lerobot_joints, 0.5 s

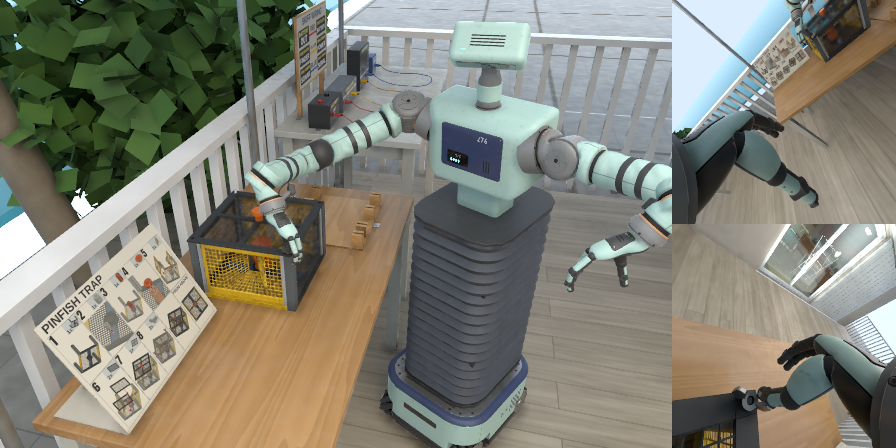R joints 65 40 -32 62 117 -97 -24, 606 -179 201, -1 0 -100, 23 97 0, 41, tips 20 14 104, 20 67 105, 6 68 105. L joints 17 92 12 87 146 -100 -9, 432 483 360, 0 0 -100, -71 71 0, 81, tips 13 10 103, 18 -89 104, 3 -90 105. Torso joints 246. Base. Camera 1327 707 972, -61 -61 -52, -70 71 -2
{"right_j1.pos": 65.5, "right_j2.pos": 40.0, "right_j3.pos": -32.2, "right_j4.pos": 62.2, "right_j5.pos": 117.4, "right_j6.pos": -96.8, "right_j7.pos": -23.7, "right_grip.pos": 51, "right_thumb_x.pos": 20.3, "right_thumb_y.pos": 13.9, "right_thumb_z.pos": 103.9, "right_index_x.pos": 19.8, "right_index_y.pos": 67.2, "right_index_z.pos": 105.2, "right_middle_x.pos": 5.7, "right_middle_y.pos": 67.8, "right_middle_z.pos": 105.5, "left_j1.pos": 17.2, "left_j2.pos": 92.2, "left_j3.pos": 11.6, "left_j4.pos": 86.5, "left_j5.pos": 146.3, "left_j6.pos": -100.1, "left_j7.pos": -9.1, "left_grip.pos": 100, "left_thumb_x.pos": 12.7, "left_thumb_y.pos": 10.3, "left_thumb_z.pos": 103.3, "left_index_x.pos": 17.8, "left_index_y.pos": -89.0, "left_index_z.pos": 104.3, "left_middle_x.pos": 3.4, "left_middle_y.pos": -89.5, "left_middle_z.pos": 105.3, "t1.pos": 246.2, "forward.pos": 0.0, "left.pos": 0.0, "turn_left.pos": 0.0}

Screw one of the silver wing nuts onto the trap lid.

{"right_j1.pos": 61.1, "right_j2.pos": 44.7, "right_j3.pos": -30.8, "right_j4.pos": 69.9, "right_j5.pos": 120.4, "right_j6.pos": -98.5, "right_j7.pos": -23.1, "right_grip.pos": 56, "right_thumb_x.pos": 7.8, "right_thumb_y.pos": 9.2, "right_thumb_z.pos": 104.6, "right_index_x.pos": 19.7, "right_index_y.pos": 67.2, "right_index_z.pos": 105.2, "right_middle_x.pos": 5.7, "right_middle_y.pos": 67.6, "right_middle_z.pos": 105.7, "left_j1.pos": 16.6, "left_j2.pos": 92.2, "left_j3.pos": 12.3, "left_j4.pos": 86.7, "left_j5.pos": 146.4, "left_j6.pos": -100.1, "left_j7.pos": -9.1, "left_grip.pos": 100, "left_thumb_x.pos": 12.7, "left_thumb_y.pos": 10.3, "left_thumb_z.pos": 103.3, "left_index_x.pos": 17.8, "left_index_y.pos": -89.0, "left_index_z.pos": 104.3, "left_middle_x.pos": 3.4, "left_middle_y.pos": -89.5, "left_middle_z.pos": 105.3, "t1.pos": 246.1, "forward.pos": 0.0, "left.pos": -0.2, "turn_left.pos": 0.0}
